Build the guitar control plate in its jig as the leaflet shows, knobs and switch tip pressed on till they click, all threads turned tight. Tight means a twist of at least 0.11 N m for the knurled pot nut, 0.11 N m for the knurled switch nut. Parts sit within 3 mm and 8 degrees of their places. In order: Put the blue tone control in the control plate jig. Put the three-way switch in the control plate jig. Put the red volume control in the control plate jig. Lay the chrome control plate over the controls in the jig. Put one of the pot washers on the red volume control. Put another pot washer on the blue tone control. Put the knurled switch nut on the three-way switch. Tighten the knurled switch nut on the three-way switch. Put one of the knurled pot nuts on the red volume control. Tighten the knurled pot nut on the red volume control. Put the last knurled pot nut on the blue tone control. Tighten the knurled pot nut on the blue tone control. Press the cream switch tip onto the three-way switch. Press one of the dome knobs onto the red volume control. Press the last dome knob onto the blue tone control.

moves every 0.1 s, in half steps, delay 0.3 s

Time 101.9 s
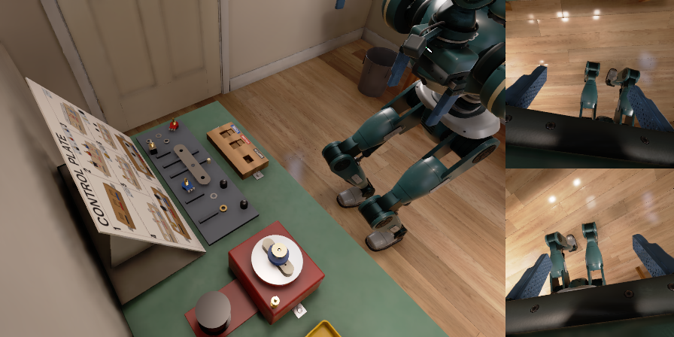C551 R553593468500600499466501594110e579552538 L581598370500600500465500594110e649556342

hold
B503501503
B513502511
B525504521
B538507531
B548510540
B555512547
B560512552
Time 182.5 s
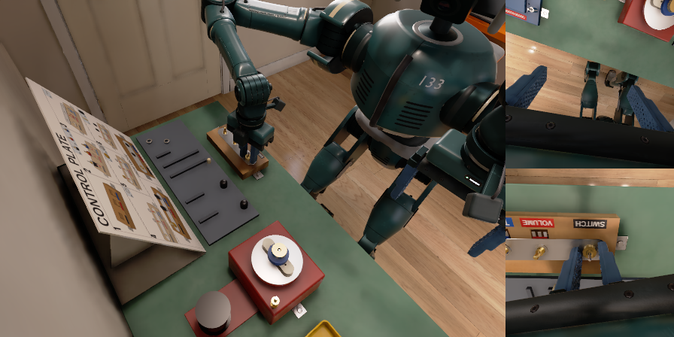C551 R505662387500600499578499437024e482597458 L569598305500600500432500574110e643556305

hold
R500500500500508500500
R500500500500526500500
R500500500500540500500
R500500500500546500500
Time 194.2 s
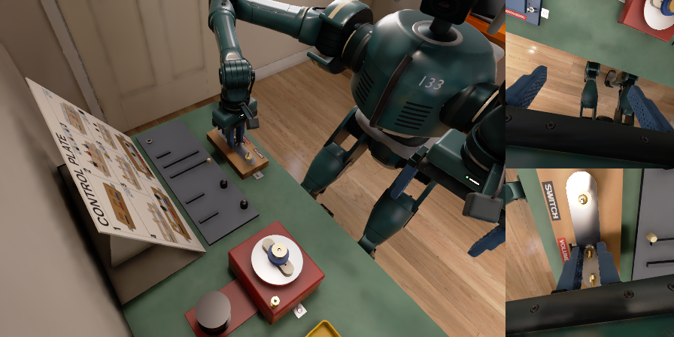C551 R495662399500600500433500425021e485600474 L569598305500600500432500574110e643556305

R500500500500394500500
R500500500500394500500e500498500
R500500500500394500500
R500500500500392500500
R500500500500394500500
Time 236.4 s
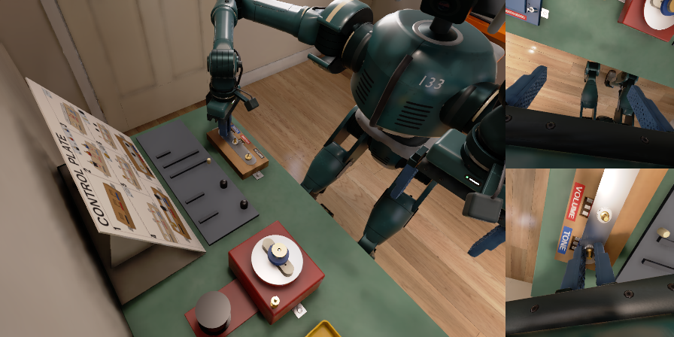C551 R488662409501600499456500410014e490605485 L569598305500600500432500574110e643556305

R500500500500530500500
hold
hold
R500500500500500500510
R500500500500500500507
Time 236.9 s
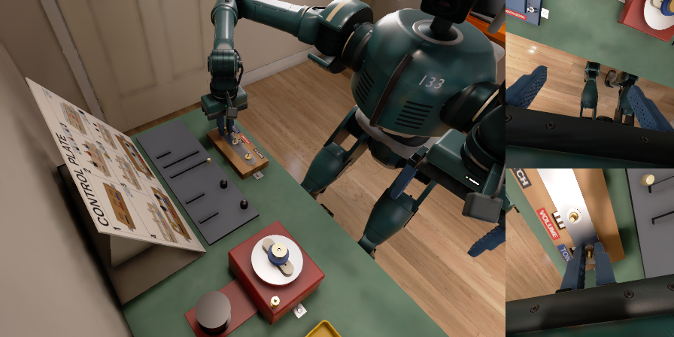C551 R488662409500600500412500452014e490604485 L569598305500600500432500574110e643556305

hold
hold
R500500500500484500500
R500500500500444500500
R500500500500410500500
R500500500500396500500e501496497
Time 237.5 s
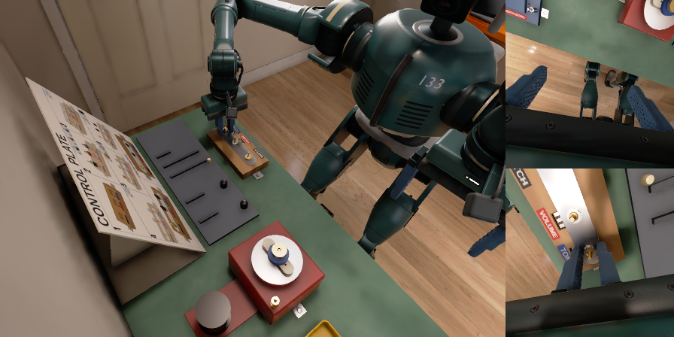C551 R488662409500600500412500452021e490604485 L569598305500600500432500574110e643556305

R500500500500394500500
R500500500500394500500
R500500500500394500500
R500500500500394500500
R500500500500394500500e501496497
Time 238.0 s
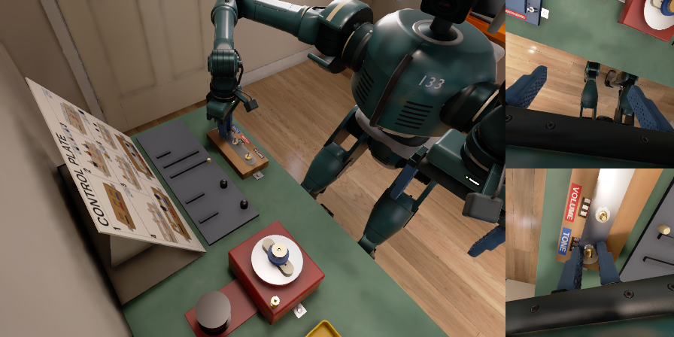C551 R488662409500600499470500405021e490604485 L569598305500600500432500574110e643556305

R500500500500394500500
R500500500500394500500
R500500500500394500500
R500500500500394500500
R500500500500394500500e501496497
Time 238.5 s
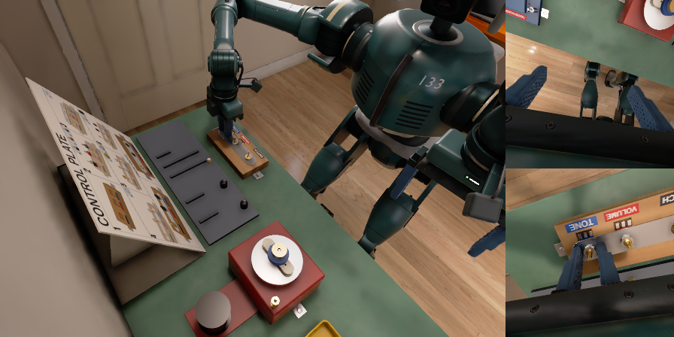C551 R488662409500600499562499422021e490604485 L569598305500600500432500574110e643556305

R500500500500394500500
R500500500500394500500
R500500500500394500500
R500500500500394500500
R500500500500394500500
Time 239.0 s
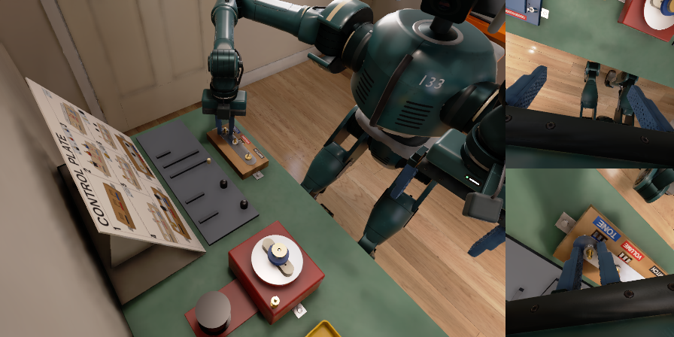C551 R488662409500600499600500508021e490604485 L569598305500600500432500574110e643556305

R500500500500394500500e502494499
R500500500502394499500
R500500500500394500500
R500500500500394500500
R500500500500396500500
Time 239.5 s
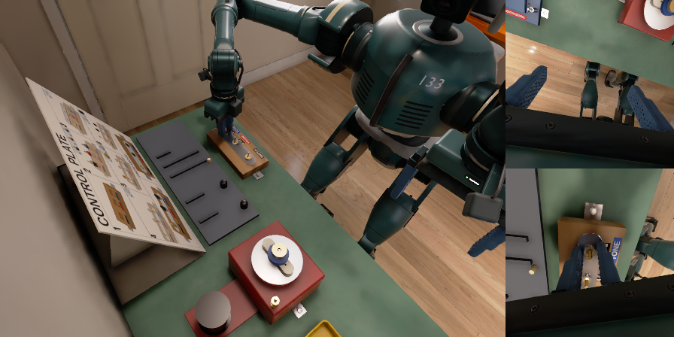C551 R488662409500600499548501588021e490604485 L569598305500600500432500574110e643556305

R500500500500410500500
R500500500500450500500
hold
hold
R500500500500500500479
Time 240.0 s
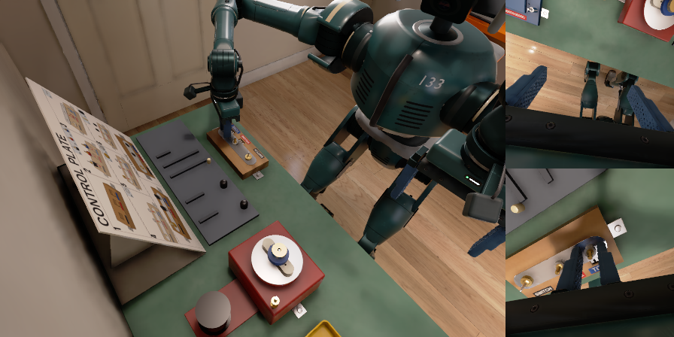C551 R488662409501600499458501591021e490605485 L569598305500600500432500574110e643556305

hold
hold
hold
R500500500500518500500
R500500500500558500500e501494497
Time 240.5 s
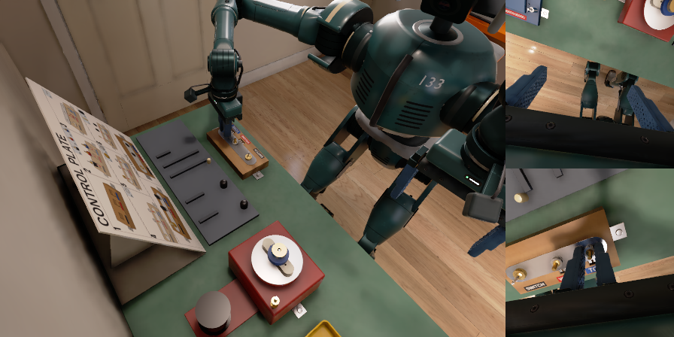C551 R488662409501600499452501588015e490605485 L569598305500600500432500574110e643556305

R500500500500594500500
R500500500500608500500
R500500500500610500500
R500500500500608500500
R500500500500610500500
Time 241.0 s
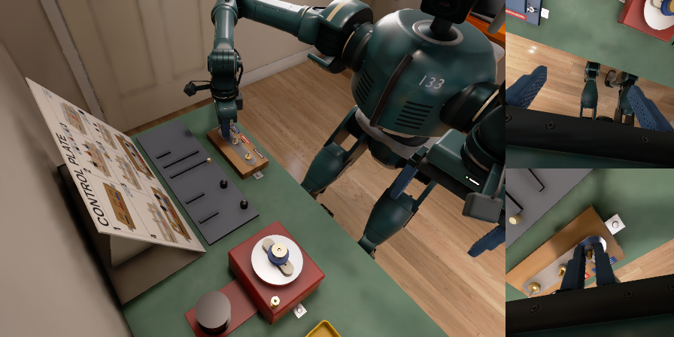C551 R488662409500600499488501599014e490604485 L569598305500600500432500574110e643556305

R500500500500610500500e501494497
R499500498500610500500
R499500498500610500500
R500500500500610500500
R500500500500610500500
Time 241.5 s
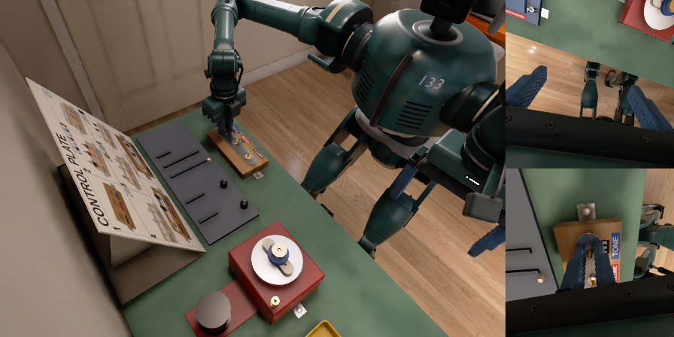C551 R488662409500600499578500562014e490604485 L569598305500600500432500574110e643556305

R502500499500610500500
R502500499500610500500e501494497
R502500499500610500500
R500500500500610500500
R500500500500610500500
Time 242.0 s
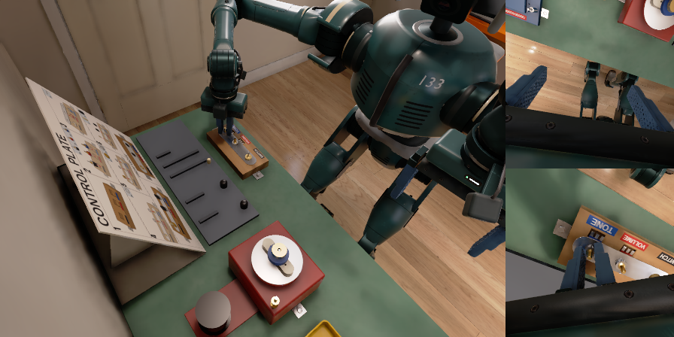C551 R488662409500600499594499466014e490605485 L569598305500600500432500574110e643556305

R500500500500610500500
R500500500500610500500
R500500500500610500500e501496502
R500500500500610500500
R500500500500610500500
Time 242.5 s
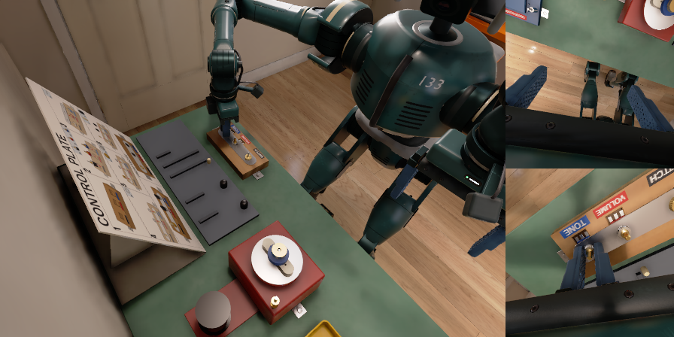C551 R488662409500600500521500402014e490605485 L569598305500600500432500574110e643556305

R500500500500602500500
R500500500500582500500
R500500500500556500500
R499500498500528500500
hold
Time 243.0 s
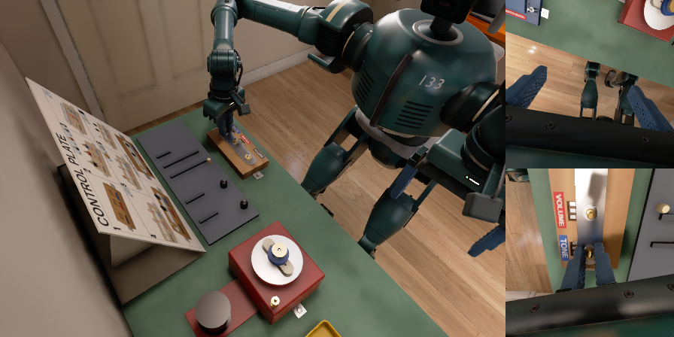C551 R488662409501600500430500429014e490605485 L569598305500600500432500574110e643556305

hold
R499500498500500500510
R499500498500500500509
hold
hold
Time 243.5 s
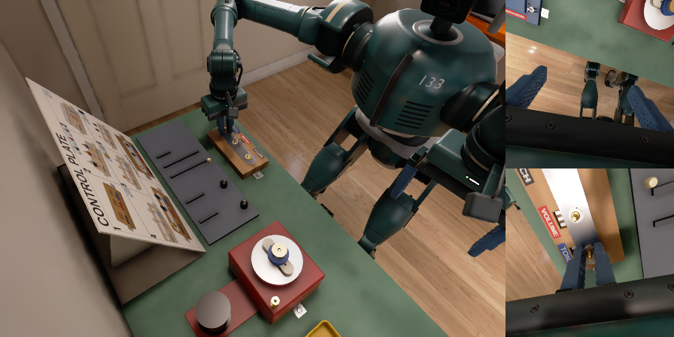C551 R488662409501600500414501448014e490605485 L569598305500600500432500574110e643556305

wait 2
R501478502
R498458496e499482494
R486460467
R473474435
R464496413
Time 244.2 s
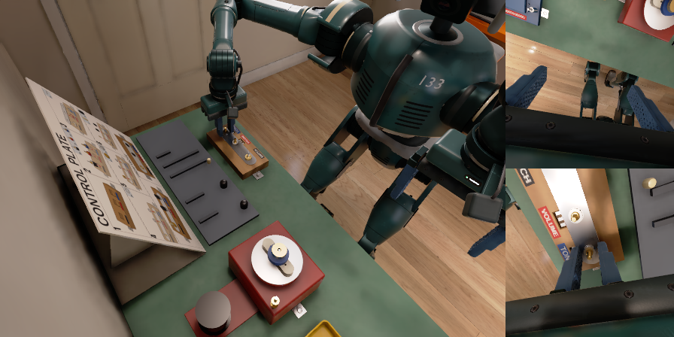C551 R488660409501600500414501448023e489604485 L569598305500600500432500574110e643556305

R462514407
R468528424
R478534451
R491524478
R499508494499500503500
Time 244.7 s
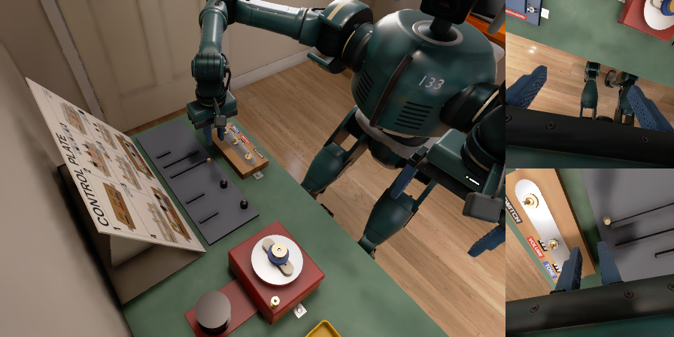C551 R481656392502600500414501448023e483601467 L569598305500600500432500574110e643556305

R500500500
hold
R498502501500500500495
R498510501
R498520501
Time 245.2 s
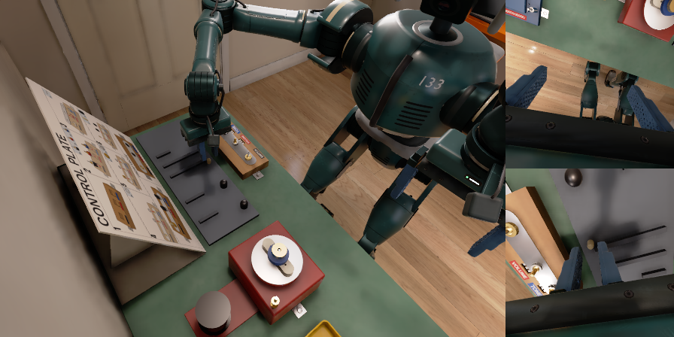C551 R479660386501600500414500448023e482602461 L569598305500600500432500574110e643556305

R498522501
R498516501
R500510500
R500506500
R500504500
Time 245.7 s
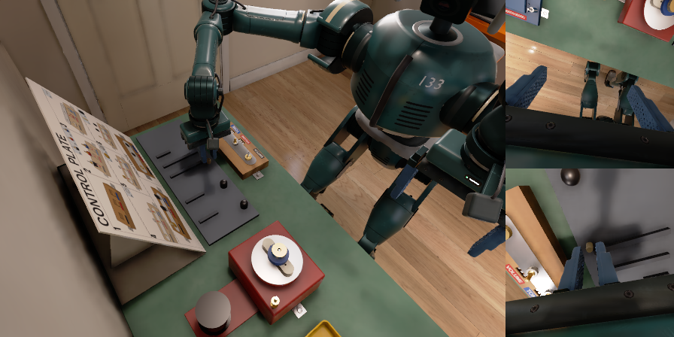C551 R478663386500600500414501448018e482604461 L569598305500600500432500574110e643556305

hold
hold
R500500500498500501482
hold
hold
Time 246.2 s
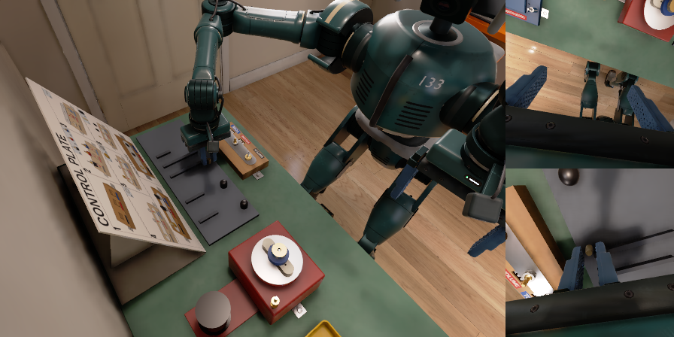C551 R478665386501600500414501448018e482604461 L569598305500600500432500574110e643556305

hold
hold
hold
R500480500500494500500
R505458502500488500500
R530442501500486500500e502472499
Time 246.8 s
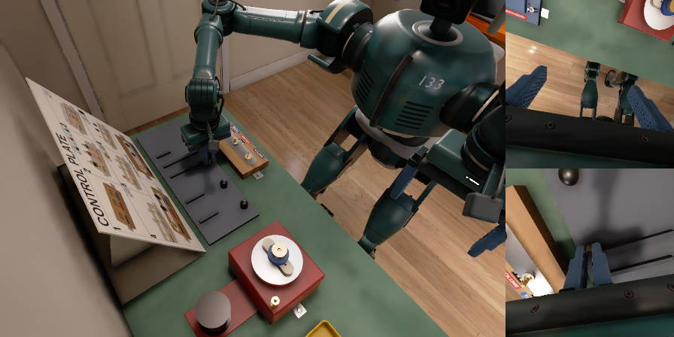C551 R478665386500600499414500448009e482604461 L569598305500600500432500574110e643556305

R559440502502484499500
R589450501502484499500
R606468504500484500500
R596488505500484500500
R568504503501486497500
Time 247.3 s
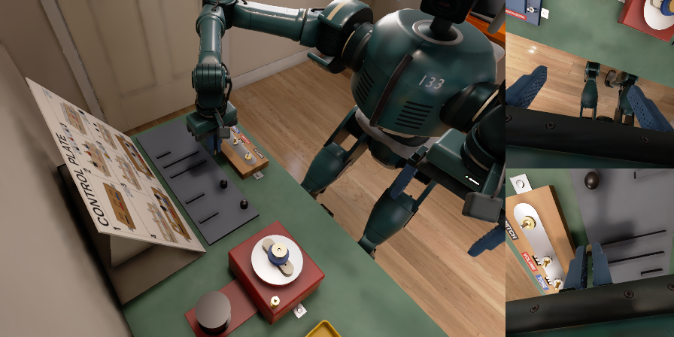C551 R485654386500600499420500440009e482600462 L569598305500600500432500574110e643556305

R538508500501492497500
hold
hold
hold
R500510500
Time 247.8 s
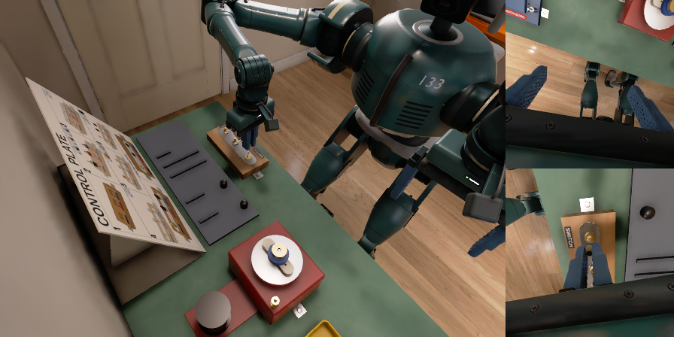C551 R505651387500600500428500431009e482598459 L569598305500600500432500574110e643556305

R499520498
R499520498
R499512498
R500508500
R500508500
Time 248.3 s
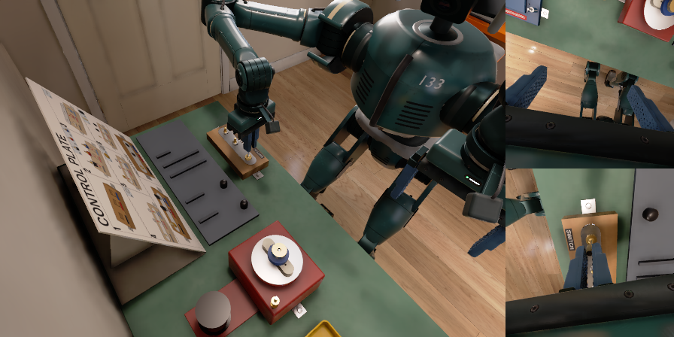C551 R505653387501600500428500431009e482599459 L569598305500600500432500574110e643556305

hold
R500508500
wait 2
R500500500
R500492500
R500484500
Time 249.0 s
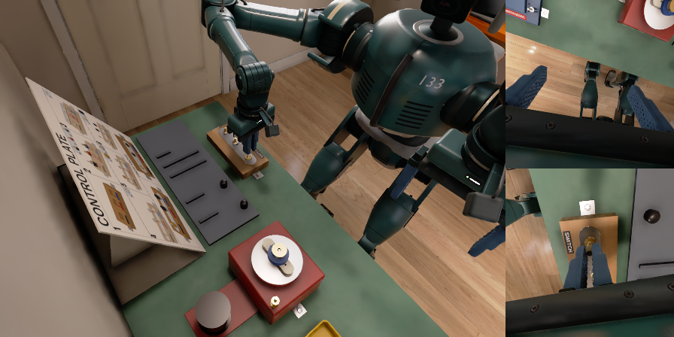C551 R505655387500600500428500431009e482600458 L570598305500600500432500574110e643556305

R500480500
R498486501
hold
hold
hold
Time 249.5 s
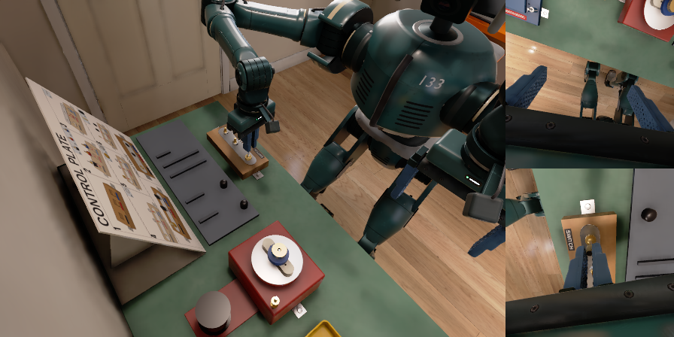C551 R505651387500600500428500431009e482599458 L569598305500600500432500574110e643556305

R500510500
R498518501
R498518501
R499512498
R500508500
R500508500
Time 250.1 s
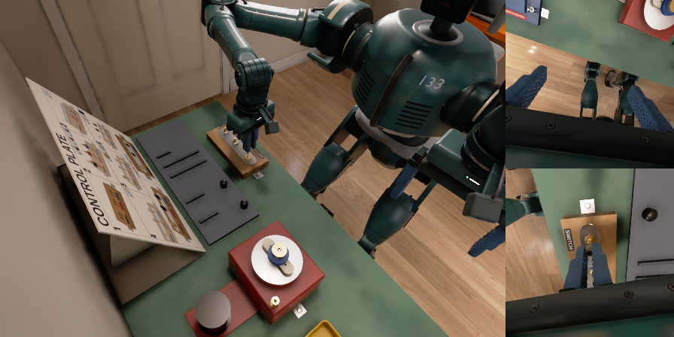C551 R505653387501600500428500431009e482599459 L569598305500600500432500574110e643556305

hold
hold
hold
R500508500
R500514500
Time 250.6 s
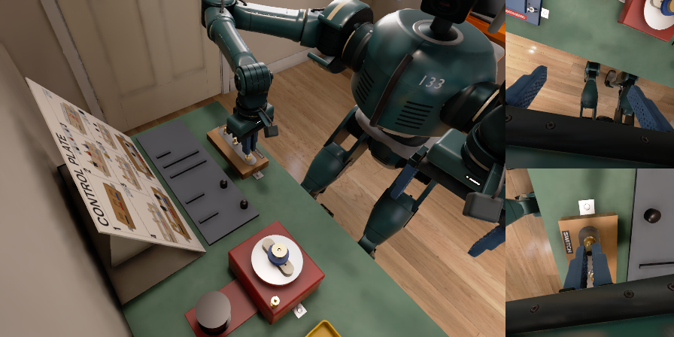C551 R505655387501600500428500431009e482600459 L569598305500600500432500574110e643556305

R500516500
R500516500
R500518500e500500500
hold
R500510500
hold
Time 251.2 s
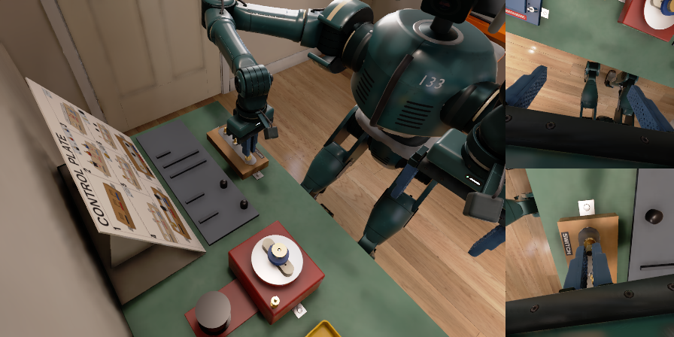C551 R505657387500600500428500431009e481601459 L570598305500600500432500574110e643556305

hold
R500504500500500500511
R500500500
R500498500
hold
hold
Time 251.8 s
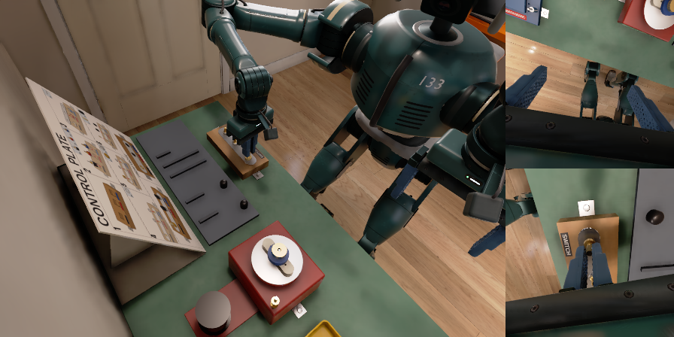C551 R505657387500600500428500431011e482600459 L570598305500600500432500574110e643556305

hold
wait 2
R500480500500500500513
R499464494
R499468465
R495486436
